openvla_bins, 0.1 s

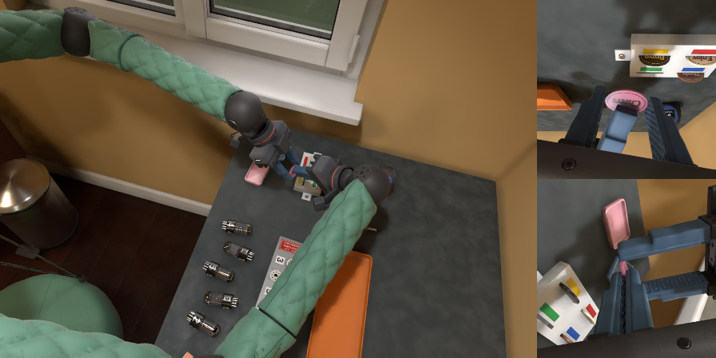R 77 -19 978, -66 -16 74, -54 -59 -60, 2. L 58 -26 983, 54 59 60, 44 -81 40, 39. Camera 906, 6 -55 -83

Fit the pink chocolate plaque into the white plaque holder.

129 128 128 128 128 128 5 128 128 128 128 128 128 139
